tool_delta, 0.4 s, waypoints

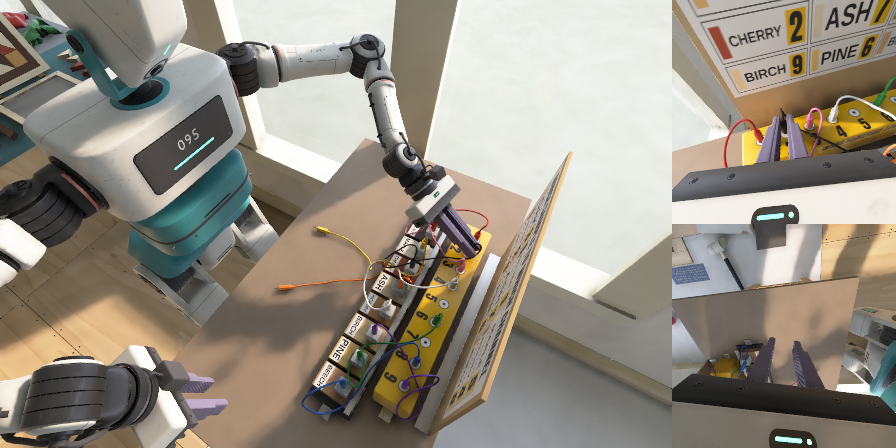R -231 616 115, 20 96 18, -68 0 74, 33. L 280 685 429, 62 53 -58, -68 0 -73, 12. Base. Camera 788, -3 80 60, 100 4 0

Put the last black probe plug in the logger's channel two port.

R499498501499500500500 L483500512500498500488 B500500500
